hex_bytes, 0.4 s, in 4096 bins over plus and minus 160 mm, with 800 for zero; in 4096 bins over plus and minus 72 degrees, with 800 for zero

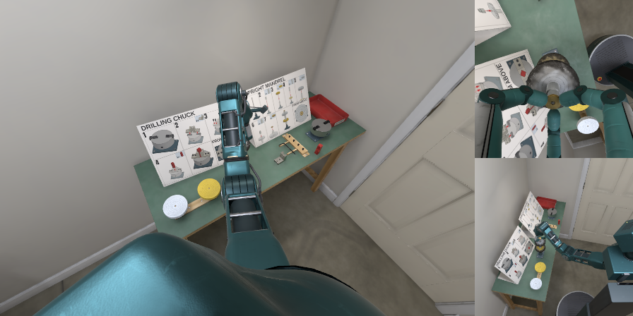R 3 559 536, 0 100 0, -34 0 -94, 19, tips 0 -19 136, 15 9 136, -16 9 136. Base. Head 46 52. Camera 825, 0 79 61, 100 0 0

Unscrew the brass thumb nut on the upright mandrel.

8038077FC801802CEACEA8007DA80082681C8007EC8117FE800800800800800
